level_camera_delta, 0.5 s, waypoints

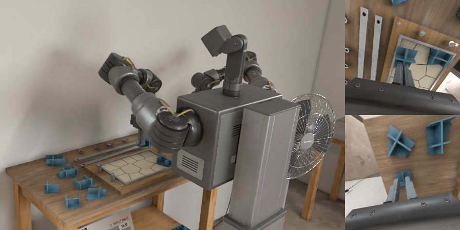R 172 757 1810, 0 100 0, -68 0 -74, 17. L -78 723 1656, 0 100 -1, 75 -1 -66, 3. Base. Camera 808, 3 33 94, 100 -8 0

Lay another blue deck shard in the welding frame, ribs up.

R499499499 L514513509501509500497 B501500500
